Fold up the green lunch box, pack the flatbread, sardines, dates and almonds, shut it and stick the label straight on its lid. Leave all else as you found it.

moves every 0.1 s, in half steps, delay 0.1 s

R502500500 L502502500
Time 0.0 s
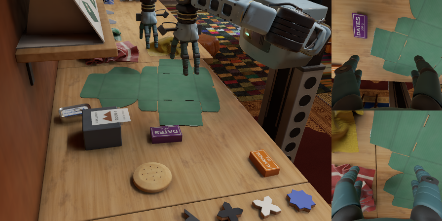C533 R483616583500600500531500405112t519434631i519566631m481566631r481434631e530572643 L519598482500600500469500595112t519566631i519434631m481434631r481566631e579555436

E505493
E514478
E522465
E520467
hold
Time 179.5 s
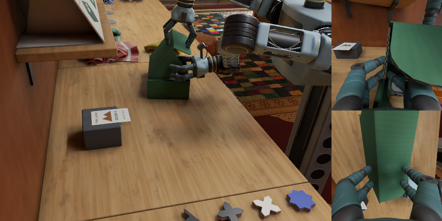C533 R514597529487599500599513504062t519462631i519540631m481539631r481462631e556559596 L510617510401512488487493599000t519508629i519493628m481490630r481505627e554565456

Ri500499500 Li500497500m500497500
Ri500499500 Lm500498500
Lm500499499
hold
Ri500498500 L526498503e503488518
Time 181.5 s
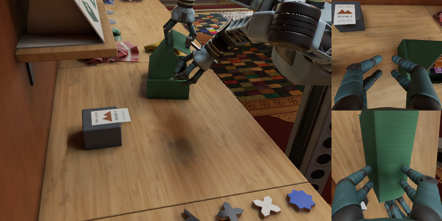C533 R514597529486599500599514504060t519462631i519538631m481538631r481462631e556559596 L515614488437577510498485599019t519518631i519483630m481482631r481518631e573547416

L370526490553524460500
L370532498557524466500
L372540506557522470500
L379546518555522472500
Rm500499501 L409556545545516479500
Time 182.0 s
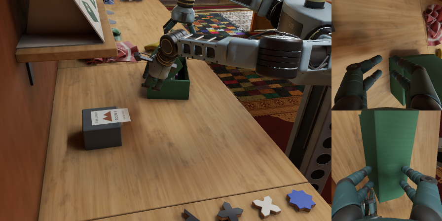C533 R514598529486599500599514504060t519462631i519538631m481537631r481462631e556559596 L488620488467580550505449586019t519518631i519483630m481482631r481518631e568564414

L442562578530512487500
Ri500497500 L475556597516506494500
L499544602
L513528596
L519518587
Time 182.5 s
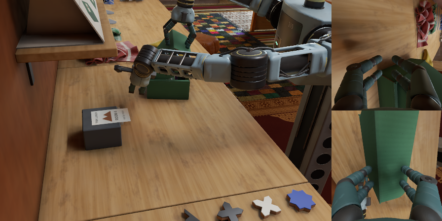C533 R514598529486599500599514504059t519462631i519538631m481537632r481462631e556559596 L478630504477572566506434575019t519518631i519483630m481482631r481518631e558579431

L516508561
Rm500500499 L511504532
hold
hold
Ri500499499
hold
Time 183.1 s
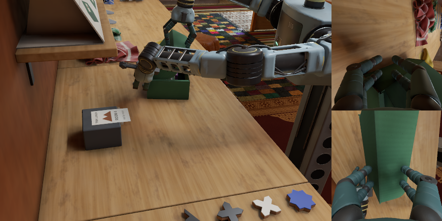C533 R514598529486599500599514504059t519462631i519537631m481538631r481462631e556559596 L480631514477572565506434575019t519518631i519483630m481482631r481518631e556580436

R498508502m500501500
R494518502500502506500i500499500
R490530504500504510500
R490536504500502512500
R492540504500502512500
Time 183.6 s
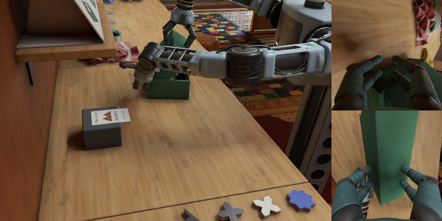C533 R513600529484599500599516503060t519462631i519538630m481539631r481462631e556560596 L480631514477572566506434575019t519518631i519483630m481482631r481518631e556580436

R492540502500500512500i500498501m500499501
R492542502
R494542502500500504500
R498542502500500500500 Lm500501500
R502542500500500498500m500498500
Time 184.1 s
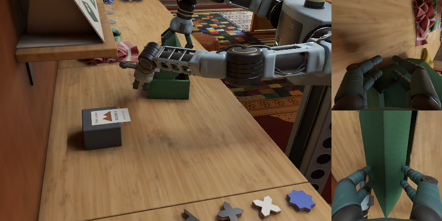C533 R511608529478598500598522503060t519462631i519538631m481539631r481462631e556564598 L480631514477572566506434575019t519518631i519483630m481482631r481518631e556580437

R508542500500500500500
R516540500500500510500
R524538501499500518500i500497500m500497500
R528536501499500518500i500498500m500499500e509506522
R528536501498500508500t500506500i500493499m500493499r500508500e508504516
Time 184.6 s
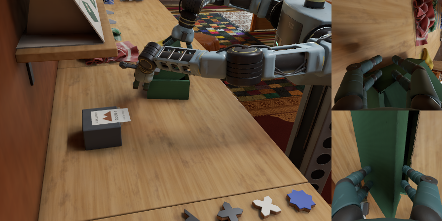C533 R513615529474596500596526503063t519460631i519539631m481540631r481460631e556567600 L480631514477572566506434575019t519518631i519483630m481482631r481518631e556580437

R526532501498500490500t500508500i500491499m500491499r500512500e502508506
R522526501501500478500 Li500499501r500501501
R514518500501500480500m500494500
Ri500494500 Lr500500501
Lr500499499
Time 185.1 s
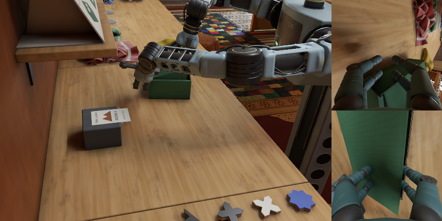C533 R517620530477597499597523502059t519461631i519536631m481537631r481461631e557568602 L480631514477572566506434575020t519518631i519482631m481482631r481519632e556580436

Ri500492499m500492499 L502500500r500499499
Ri500494499m500494499r500509499
R506506500t500505500i500495500m500495500r500507500 L502500496t500504500i500497500m500496500r500504500
R512510504t500504500i500497500m500497500r500506500 L497488464t500505500i500495499m500495500r500505500
R520514511500498498500t500501500i500501500m500501500r500502500 L492472426502498500500m500495500e515486454
R528516515t500499500i500503500m500502500r500499500 L484454427518492509500i500497500e522492439
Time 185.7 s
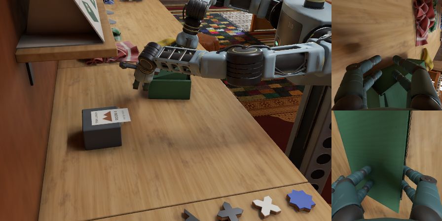C533 R518621530478597499597522502060t519461631i519537631m481538631r481461631e557568602 L480631513477572565506434575025t519521631i519480631m481480631r481520631e556580435

R530518517m500502500 L477446461536482517500
R528522515500500496500i500501500 L472442497547474523500
R526526511500500492500 L472444513551466526500
R520524505 L474448509549462523500
R512512502r500503500 L476450499547460521500
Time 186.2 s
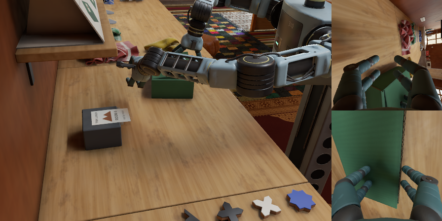C533 R523624532479598499598521503066t519458631i519540631m481540631r481458631e559570606 L474619505460552576505419558030t519523631i519477631m481477631r481523631e561581424

R508474500t499503501 L480456485544458517500
R508434502t499502501r500502501 L483462477540458513500
R490412514500500496500t500501500r500501500 L487470470536458509500
R465416531502500492500 L489474464532458507500
R441432548502500488500 L493484454526458503500
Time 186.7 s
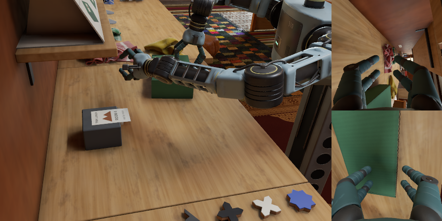C533 R524617533481598499598519503064t518460632i519540631m481540631r481460631e559567606 L469609502432522570502405531030t519523631i519477631m481477631r481523631e565583417

R424446558500500484500 L496492448522458501500
R414454563500500484500 L498498442520458499500
R412458565500500484500 L502502440518458499500
R410460567502500484500 L506508436516458496500
R414462565502500484500 L512514434512458494500
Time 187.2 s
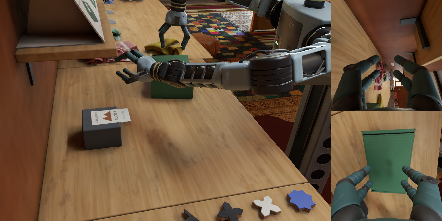C533 R508604545493600499600507504064t519460631i519540631m481540631r481460631e559564604 L467606491413510549496401514030t519523631i519477631m481477631r481523631e567574414

R437472548 L518518433510458492500
R467486527500500496500 L522522431510458490500
L528528429508458488500
L536532427506456486500
L542536425502456484500
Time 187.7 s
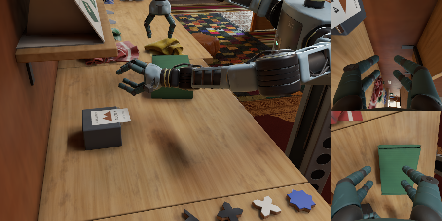C533 R497598554501600499600499504064t519460631i519540631m481540631r481460631e556562598 L470610475403513521487401502030t519523631i519477631m481477631r481523631e570573410

L548538421501454482500
L556542420499454482500
L562548420497454482500e514502484
Re502492498 L540558431494462500500e496520502
L510566446491472522500
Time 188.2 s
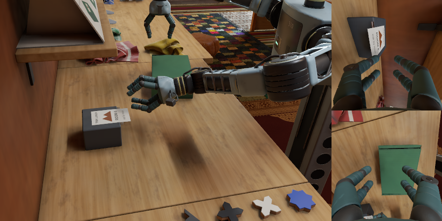C533 R496598554500600500600500504064t519460631i519540631m481540631r481460631e556562598 L481619457404525488475403495030t519523631i519477631m481477631r481523631e573573406

R500500500 L493554470491484528500
L492532488
L498512498498498510500
hold
hold
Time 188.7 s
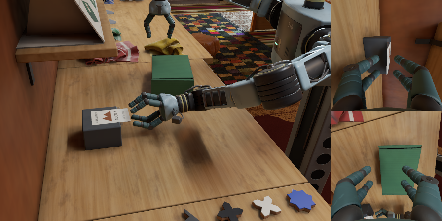C533 R496598554500600500600500504064t519460631i519540631m481540631r481460631e557561598 L482628449404512475488401497030t519523631i519477631m481477631r481523631e570580409

hold
R502502500t500510500i500491500m500491500r500510500 L490500500
Rt500512500i500488500m500488500r500512500 L480500497
Rt500512500i500488500m500488500r500512500 L472500497
Rt500512500i500488500m500488500r500512500 L472500497
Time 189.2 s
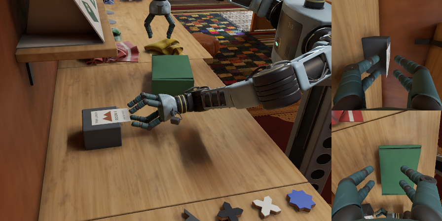C533 R496598554500600500600500504056t519465631i519537631m481537631r481464631e557561598 L481628449404512475489401497030t519523631i519477631m481477631r481523631e570581410

Rt500512500i500487500m500487500r500512500 L480500497
Rt500511500i500487500m500487500r500512500
Rt500504499i500493498m500493498r500506499
Rt500512495i500481493m500481493r500519493
Rt500504499i500493498m500494498r500506498
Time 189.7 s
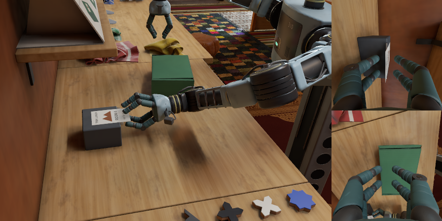C533 R496598554500600500600500504019t519483631i519518631m481518631r481482631e557561598 L476628449404512475489401497030t519523631i519477631m481477631r481523631e569581411

Rt500511496i500483493m500483493r500516493
Rt500495503i500506503m500505503r500495503 Lt500496500i500505500m500505500r500495500
Rt500495502m500507503r500493503
Rt500494503r500492504 Lt500496500i500506500m500505500
Rm500505502 Lt500496500i500506500m500505500r500495500
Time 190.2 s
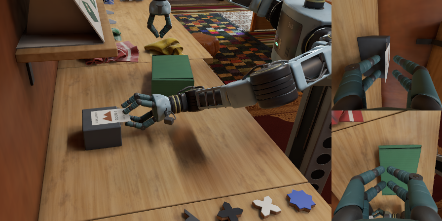C533 R496598554500600500600500504007t519487630i519510629m481510629r481489629e557561598 L476628449404512475489401497025t519520631i519480631m481480631r481520631e569581411

Lt500496500i500505500m500505500r500495500
Lt500496500i500506500m500505500r500495500
Lt500496500i500506500m500505500r500495500
Lt500496500i500506500m500505500r500495500
Lt500496500i500506500m500505500r500495500
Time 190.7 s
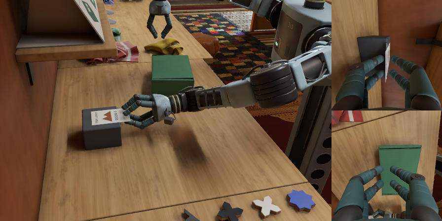C533 R496598554500600500600500504014t519485631i519515631m481515631r481485631e557561598 L476628449404512475489401497011t519515631i519487631m481487631r481513631e569581411

Lt500496500i500506500m500505500r500495500
Lt500496500i500505500m500505500r500495500
Lt500496500m500505500r500495500
Lt500495500r500499500
Lt500498499i500506497m500505498r500495498
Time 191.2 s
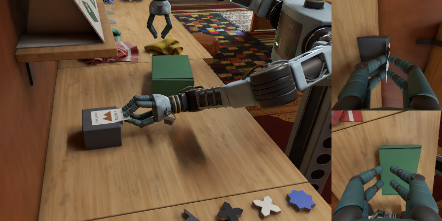C533 R496598554500600500600500504014t519485631i519515631m481515631r481485631e557561598 L476628449404512475489401497000t519509631i519494632m481493631r481508631e569581411

Lt500495497i500512494m500510495r500489495
Lt500493496i500517491m500514492r500484492
Lt500492496i500515492r500485492
Lm500512493
L504498500500500498500m500512494
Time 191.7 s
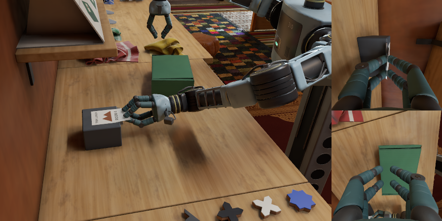C533 R496598554500600500600500504014t519485631i519515631m481515631r481485631e557561598 L476628449404512475489401497000t519507630i519496631m481495630r481507631e569581411

L510484502500500494500r500486493
L518466507502500490500t500493497
L532444513504500484500
L539430521505500482500e523450475
L551436546504504484500e512454488
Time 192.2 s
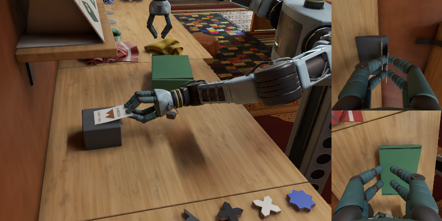C533 R496598554500600500600500504014t519485631i519515631m481515631r481485631e557561598 L478623450405517475483401496000t519507630i519496631m481495631r481506631e570577409

L562450574502506488500
L569466596500508492500
L573474606500510494500
L575480610500512496500
L577480610500512496500
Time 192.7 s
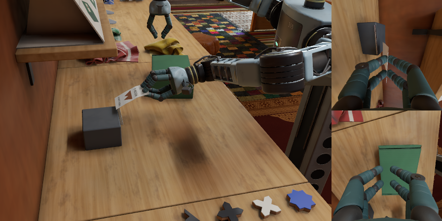C533 R496598554500600500600500504014t519485631i519515631m481515631r481485631e557561598 L491613465406526480474404495000t519507630i519496631m481495631r481506631e570570410

L577482612500510496500e458490561
L577482612500510496500e456490573
L575482612502512496500e458492581
L575482612502512498500
L571484614500510496500
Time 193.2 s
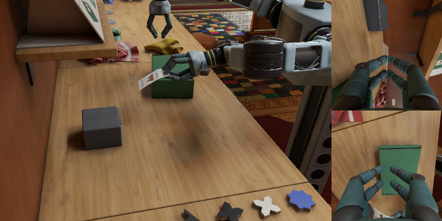C533 R496598554500600500600500504014t519485631i519515631m481515631r481485631e557561598 L507608489405529488471404497000t519507630i519496631m481495631r481506631e561569423

L562486618500510496500
L546492625500508494500
L532498629502506492500
L516504633502504490500
L504508634502502490500
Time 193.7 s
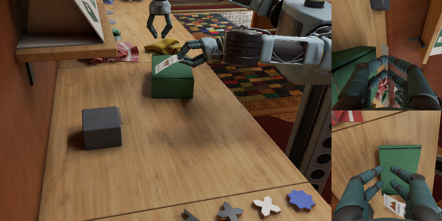C533 R496598554500600500600500504014t519485631i519515631m481515631r481485631e557561598 L519606515406533494467406498000t519507630i519496631m481495631r481506631e554570446

L496512634500502490500
L496512626500502490500
L497508588
L499504546502502496500
hold
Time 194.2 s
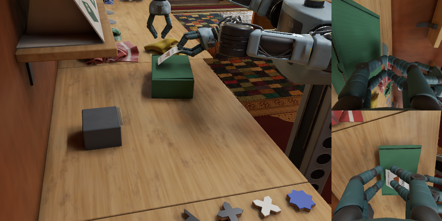C533 R496598554500600500600500504014t519485631i519515631m481515631r481485631e557561598 L519608542409540494460408499000t519507630i519496631m481495631r481506631e556574471

hold
hold
hold
L502502498
hold
L502502496i500513493r500486492
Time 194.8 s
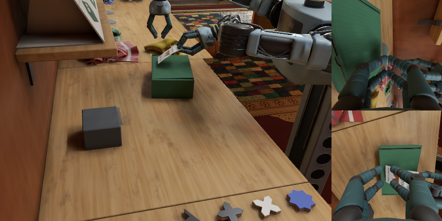C533 R496598554500600499600500504014t519485631i519515631m481515631r481485631e557561598 L518608544409541495459409498000t519507630i519496631m481495631r481506631e556574472

hold
hold
hold
R515526478 L506518498500502492500
R525552457 L512532496500504484500
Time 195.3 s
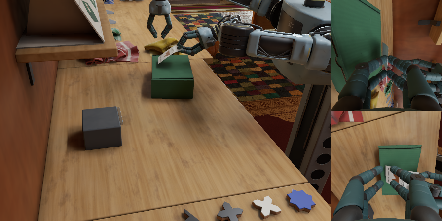C533 R496599554500600499600500504014t519485631i519515631m481515631r481485631e557561598 L518608544409541495459409498000t519507630i519496631m481495631r481506630e556574472

R534570445 L514544496503504482500
R534574445500498500500 L512544498502502484500
R527572457 L510544498500500488500
R519570473 L508540500500500490500
R510568486 L506530500
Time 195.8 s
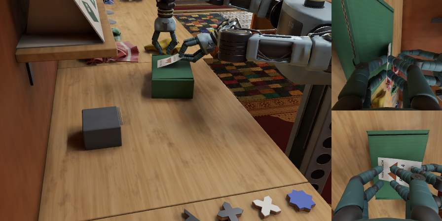C533 R502613544500600500600500505014t519485631i519515631m481515631r481485631e555566598 L521617543414551497449414498000t519507630i519496631m481495631r481506630e555578471

R506562494 L504516500500500496500
R504542498
hold
hold
hold
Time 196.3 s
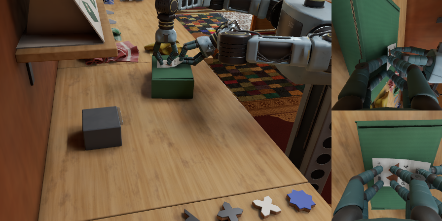C533 R503622543500600500600500505014t519485631i519515631m481514630r481485631e555571599 L521620544415553497447415498000t519507630i519496631m481495631r481506630e556580471

hold
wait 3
R502506498m500502501
hold
Ri500501501
Rm500502502
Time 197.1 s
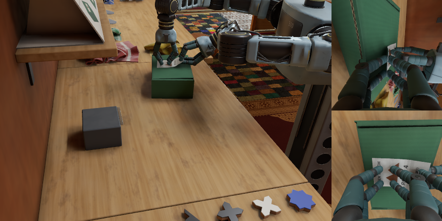C533 R503622543500600499600500505014t519485631i519515631m481514630r481485631e555571599 L521620544415553497447415498000t519507630i519496631m481495631r481506630e556580471

hold
hold
Rm500503502 L504500498
hold
Rm500503501
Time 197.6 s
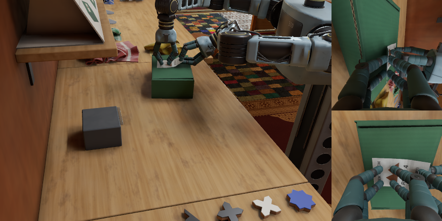C533 R503622543500600499600500505014t519485631i519515631m481514631r481485631e555571599 L521620544415553497447415498000t519507630i519496631m481495631r481506630e556580471

Ri500501500
Rm500504501
L502500498
hold
hold
hold
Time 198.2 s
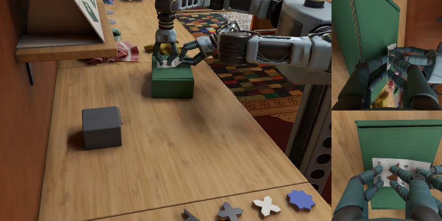C533 R503622543500600499600500505014t519485631i519515631m481514631r481485631e555571599 L521620544415553497447415498000t519507630i519496631m481495631r481506630e555580471

Lt500494497i500511495m500511494r500488494
Lt500497499i500505498m500505498r500495498
Lt500501500i500499500m500499500r500501500
Rm500504502 Lt500503500i500497500m500497500r500503500
Lt500505500i500495500m500495500r500505500
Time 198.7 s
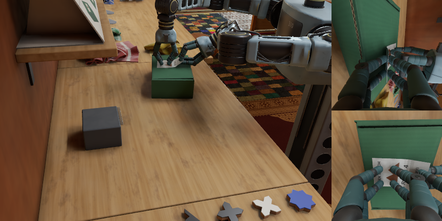C533 R503622543500600499600500505014t519485631i519515631m481515631r481485631e555571599 L521620544415553497447415498000t518509631i519494631m481493631r481507631e556580471

Rm500504502 Lt500508500i500489499m500491500r500508500
Lt500505500i500491499m500491499
R502504500m500504501 L502502500i500494500m500492499
R502504500i500499500 Lm500494499
R502504500m500502500
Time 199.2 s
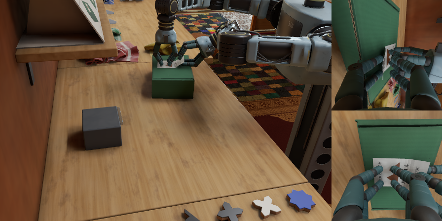C533 R503623543500600500600500505014t519485631i519515631m481517632r481485631e555571599 L521620543415553497447415498015t519516630i519485631m481484630r481515631e555580471

R502504498 Lr500501500
R502506498m500501500 L506500500m500497501
L510500500m500498501
Rm500500499 L514500500m500499501
L516500500t500501501m500500501
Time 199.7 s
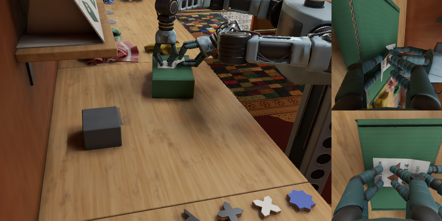C533 R503623543500600500600500505013t519485631i519515631m481517632r481485631e555572599 L521620543415553497447415498016t519515630i519484631m481481631r481516631e556580471

Rm500499500 L516500500m500501500
R502506500m500498500 L516500500m500502500
Ri500501500 L516500500
L516500500m500503499
Ri500500499 L518500501
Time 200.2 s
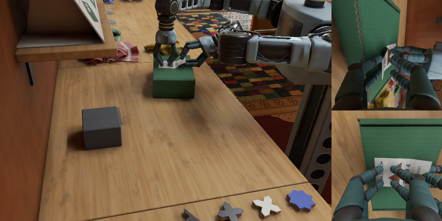C533 R503623543500600500600500505013t519485631i519515631m481516631r481485631e555572599 L524620544415553497447415498017t519517631i519484631m481482632r481516631e556580471

Ri500500499m500499500 L518500501
R500506500i500500501 L522500501
Rt500499500i500500501 L526498501
L540500501500500502500
Rm500499500 L554504502500500504500
